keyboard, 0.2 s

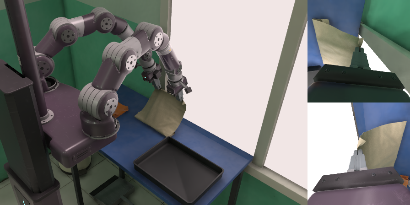R 140 886 1302, 21 94 29, -65 35 -68, 2. L 32 886 1406, 31 93 18, 62 -34 70, 2. Base. Camera 1041, 1 58 82, 100 -1 0

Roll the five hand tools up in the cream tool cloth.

R> d10 f14 w11 i2 l2 x2 L> d10 f14 w12 i2 l2 z2
